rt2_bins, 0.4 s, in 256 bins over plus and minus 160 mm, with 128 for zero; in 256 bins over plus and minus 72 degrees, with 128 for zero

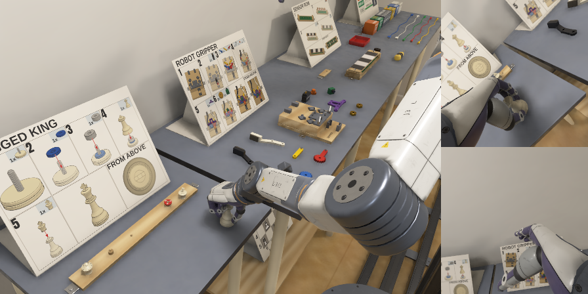R 570 -49 494, 39 65 -65, 91 -39 15, 96, tips 15 -12 123, 21 106 124, 4 106 125, -13 107 122, -28 104 102. L 436 324 24, 4 0 -100, -97 23 -4, 22, tips 21 -29 124, 24 -66 125, 4 -65 123, -10 -41 57, -22 -41 52. Camera 82 928 719, 44 -70 -57, -83 -56 3

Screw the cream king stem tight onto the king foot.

0 128 127 127 128 128 128 0 128 128 128 128 128 128 128 128 128 128 128 128 128 128 128 138 129 148 128 125 133 233 128 128 128 128 128 128 128 128 128 128 126 127 128 127 127
